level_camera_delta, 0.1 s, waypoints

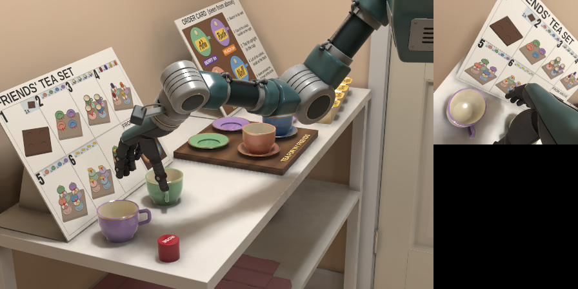R -152 556 1255, 1 100 1, -79 0 61, 94, tips 15 -8 124, 21 102 125, 4 101 126, -13 101 122, -28 101 104. Base. Camera 1433, -1 36 93, 100 2 0

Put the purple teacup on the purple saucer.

R476500468500499501499t500500500m500500500r500500500l500500500 B500499500
